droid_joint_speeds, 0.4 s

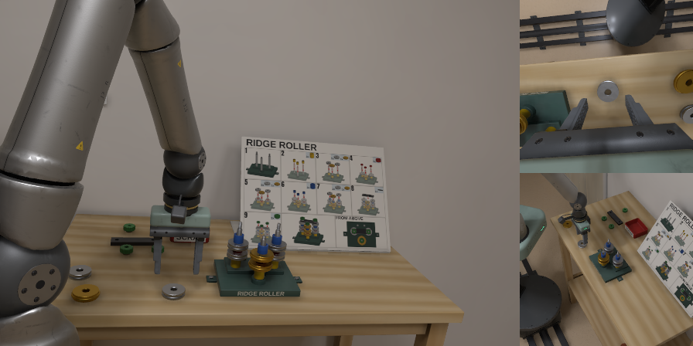R joints 2 13 14 134 -6 32 -29, 386 67 900, 1 0 -100, -72 69 -1, 64. Torso joints 493. Base. Camera -213 -494 1319, 81 53 -25, 57 -81 12

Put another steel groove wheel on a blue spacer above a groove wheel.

[-0.03, 0.05, -0.01, 0.03, -0.03, -0.06, 0.05, 0.42, 0.000, 0.000, 0.000, 0.000]
